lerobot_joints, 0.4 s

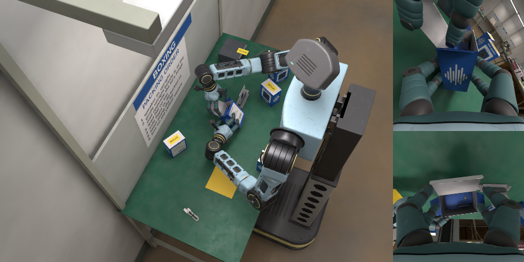R joints 42 11 -46 80 49 -115 134, 435 -79 119, -30 -2 -96, 5 -100 0, 90, tips 19 -53 131, 19 53 131, -19 47 132, -19 -47 131. L joints -1 14 -27 90 84 -61 46, 370 -49 72, 3 -94 -33, -73 -24 64, 48, tips 19 31 131, 19 -33 131, -19 -36 131, -19 28 131. Torso joints 770. Base. Camera 11 802 1690, 26 -40 -88, -90 -42 -8
{"right_j1.pos": 41.6, "right_j2.pos": 11.2, "right_j3.pos": -46.4, "right_j4.pos": 79.7, "right_j5.pos": 48.6, "right_j6.pos": -115.2, "right_j7.pos": 134.0, "right_grip.pos": 80, "right_thumb_x.pos": 18.6, "right_thumb_y.pos": -53.1, "right_thumb_z.pos": 130.6, "right_index_x.pos": 18.6, "right_index_y.pos": 52.8, "right_index_z.pos": 131.0, "right_middle_x.pos": -18.6, "right_middle_y.pos": 46.6, "right_middle_z.pos": 131.7, "right_ring_x.pos": -18.6, "right_ring_y.pos": -47.4, "right_ring_z.pos": 131.5, "left_j1.pos": -0.6, "left_j2.pos": 13.6, "left_j3.pos": -27.3, "left_j4.pos": 90.0, "left_j5.pos": 83.6, "left_j6.pos": -61.1, "left_j7.pos": 45.6, "left_grip.pos": 43, "left_thumb_x.pos": 18.6, "left_thumb_y.pos": 30.7, "left_thumb_z.pos": 131.0, "left_index_x.pos": 18.6, "left_index_y.pos": -33.4, "left_index_z.pos": 131.1, "left_middle_x.pos": -18.6, "left_middle_y.pos": -35.7, "left_middle_z.pos": 131.1, "left_ring_x.pos": -18.6, "left_ring_y.pos": 28.3, "left_ring_z.pos": 131.2, "t1.pos": 770.2, "forward.pos": 0.0, "left.pos": 0.0, "turn_left.pos": 0.0}

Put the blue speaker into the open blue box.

{"right_j1.pos": 42.6, "right_j2.pos": 19.7, "right_j3.pos": -51.9, "right_j4.pos": 97.0, "right_j5.pos": 48.8, "right_j6.pos": -109.6, "right_j7.pos": 142.7, "right_grip.pos": 79, "right_thumb_x.pos": 18.6, "right_thumb_y.pos": -52.1, "right_thumb_z.pos": 130.6, "right_index_x.pos": 18.6, "right_index_y.pos": 51.8, "right_index_z.pos": 131.0, "right_middle_x.pos": -18.6, "right_middle_y.pos": 50.7, "right_middle_z.pos": 131.7, "right_ring_x.pos": -18.6, "right_ring_y.pos": -51.4, "right_ring_z.pos": 131.5, "left_j1.pos": -2.4, "left_j2.pos": 13.2, "left_j3.pos": -26.8, "left_j4.pos": 90.3, "left_j5.pos": 82.7, "left_j6.pos": -56.4, "left_j7.pos": 31.4, "left_grip.pos": 29, "left_thumb_x.pos": 18.6, "left_thumb_y.pos": 23.8, "left_thumb_z.pos": 130.0, "left_index_x.pos": 18.6, "left_index_y.pos": -21.4, "left_index_z.pos": 129.1, "left_middle_x.pos": -18.6, "left_middle_y.pos": -22.9, "left_middle_z.pos": 129.2, "left_ring_x.pos": -18.6, "left_ring_y.pos": 15.3, "left_ring_z.pos": 128.3, "t1.pos": 770.0, "forward.pos": 0.0, "left.pos": 0.0, "turn_left.pos": 0.0}
